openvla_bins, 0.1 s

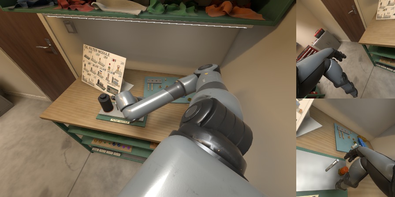R -51 69 680, 0 67 74, 58 -60 55, 79, tips 17 -1 124, 28 94 125, 6 94 124, -13 41 66. L -548 211 307, 0 67 74, 74 50 -45, 96, tips 17 13 122, 29 -106 123, 6 -107 125, -18 -107 121. Base. Head -48 48. Camera 624, 0 -67 -74

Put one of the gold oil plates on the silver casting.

127 128 128 128 128 128 212 128 128 128 128 128 128 128 128 128 128 128 128 128 129 128 128 128 128 255 128 128 128 128 128 128 128 128 128 128 128 128 128 128 128 128 128
